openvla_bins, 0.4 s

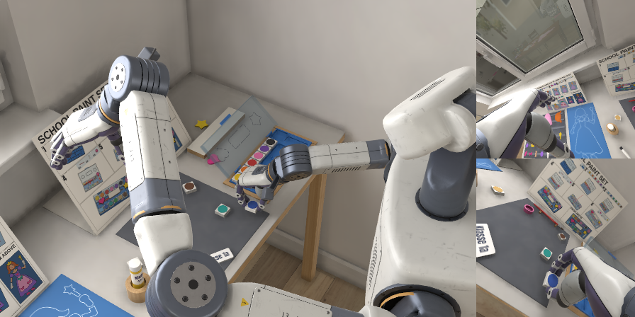R 36 116 1711, 0 70 71, -86 -36 35, 25, tips 14 25 125, 24 64 126, 7 66 125, -9 40 59, -21 39 54. L -244 1 1147, 1 72 69, 98 14 -16, 96, tips 15 12 123, 21 -106 124, 4 -106 125, -13 -107 122, -28 -104 102. Base. Camera 1310, -1 -72 -69

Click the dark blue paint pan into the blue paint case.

155 87 166 142 128 136 26 128 128 128 128 128 128 128 128 128 128 129 126 128 129 127 128 128 128 128 128 128 255 128 128 128 128 128 128 128 128 128 128 128 128 128 128 128 128 128 128
